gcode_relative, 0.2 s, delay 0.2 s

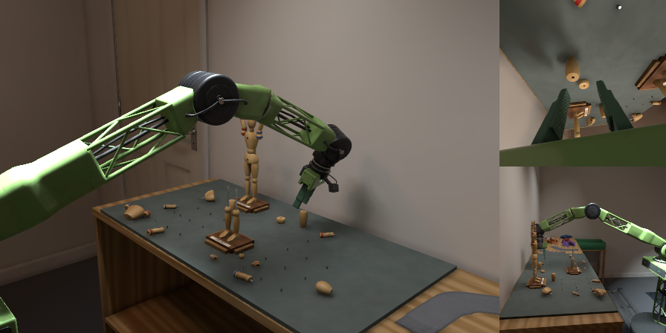R 1081 -57 935, -13 40 -91, -97 -26 3, 47. Base. Camera -25 -1042 1487, 64 71 -28, 75 -67 1

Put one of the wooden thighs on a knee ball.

G91 G1 X0.8 Y0.1 Z-0.7 A-0.2 B-0.1 C0.1 S46.6
